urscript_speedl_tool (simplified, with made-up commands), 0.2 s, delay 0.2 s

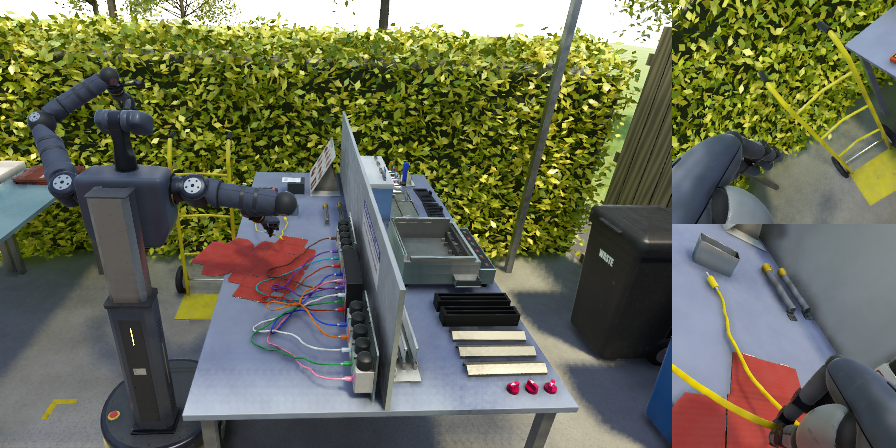R -271 989 1834, 10 99 12, 67 -16 72, 0, tips 14 44 125, 16 53 126, 7 45 63, -10 43 56, -22 42 51. L -890 493 1941, 0 100 0, 6 0 -100, 96, tips 15 12 123, 21 -106 124, 4 -106 125, -13 -107 122, -28 -104 102. Base. Camera 1081, 2 45 89, 100 -4 0

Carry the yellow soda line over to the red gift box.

right: speedl(in_tool([-0.024, -0.118, 0.097, 0.17, 0.00, -0.04]), a=5)
right: rq_move(255)
right: set_thumb([0.000, 0.000, 0.000])
right: set_index([0.000, 0.000, 0.000])
right: set_middle([0.000, 0.000, 0.000])
right: set_ring([0.000, 0.000, 0.000])
right: set_little([0.000, 0.000, 0.000])
left: speedl(in_tool([0.000, 0.000, 0.000, 0.00, 0.00, 0.00]), a=5)
left: rq_move(0)
left: set_thumb([0.000, 0.000, 0.000])
left: set_index([0.000, 0.000, 0.000])
left: set_middle([0.000, 0.000, 0.000])
left: set_ring([0.000, 0.000, 0.000])
left: set_little([0.000, 0.000, 0.000])
set_base([0.000, 0.000, 0.00])
